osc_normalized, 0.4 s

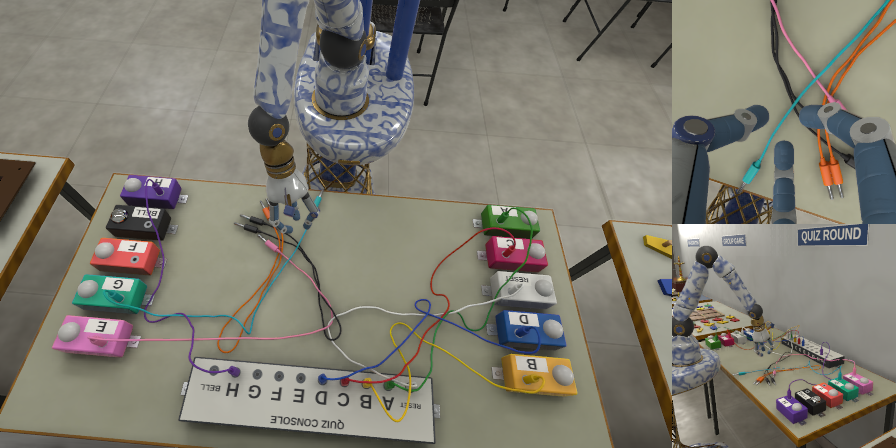R 449 -74 115, 26 18 -95, -22 -94 -24, 30, tips 0 -23 146, 20 12 146, -20 12 147. Base. Camera 857 22 844, -49 -1 -87, -7 100 3

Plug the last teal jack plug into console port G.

[-0.462, 0.120, -0.234, -0.222, 0.332, -0.045, 0.57, 0.000, 0.000, 0.000, 0.000, 0.000, 0.000, 0.000, 0.000, 0.000, 0.000, 0.000, 0.000]
